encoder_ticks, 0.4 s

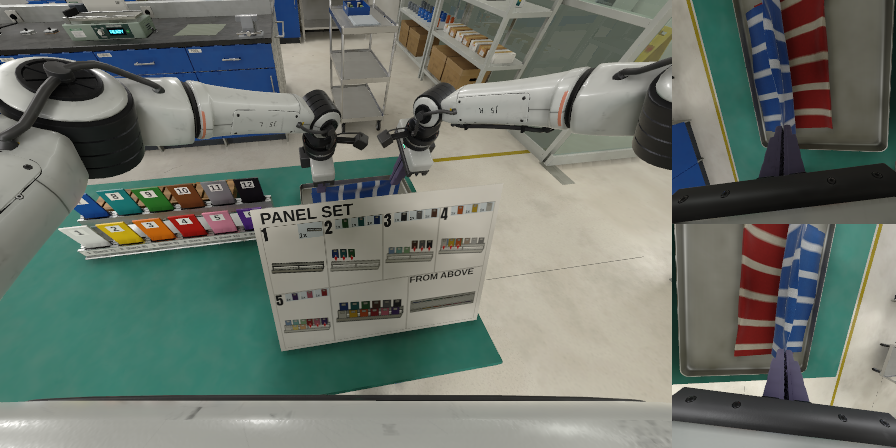R joints 100 19 -126 62 -75 51 -59, 663 -170 83, 30 5 -95, 94 14 31, 2. L joints 95 4 -116 60 -90 63 -22, 630 42 84, 31 5 -95, -94 -15 -31, 2. Torso joints 396. Base. Head 0 52. Camera 145 0 538, 62 0 -79, 0 -100 0
3185,2266,615,2757,1199,2626,1380,2,3133,2089,730,2729,1029,2769,1796,2,396,0,0,2048,2048,2640

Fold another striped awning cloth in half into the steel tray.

3171,2272,615,2765,1207,2639,1372,1,3116,2090,733,2735,1041,2775,1794,1,396,0,0,2048,2048,2640
